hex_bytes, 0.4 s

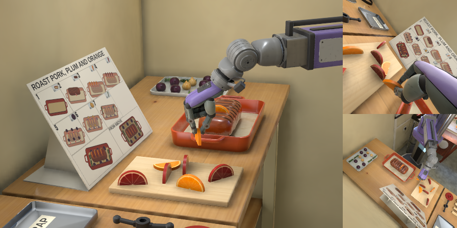R 62 546 1420, 0 100 10, -100 1 -1, 0, tips 15 41 122, 16 59 122, 7 33 74, -8 29 66, -17 31 59. Base. Camera 648, -1 33 94, 100 2 0

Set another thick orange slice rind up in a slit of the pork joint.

3DC6CC77677E83C2B0FFF800800800800800800800800800800800800800800800800800800
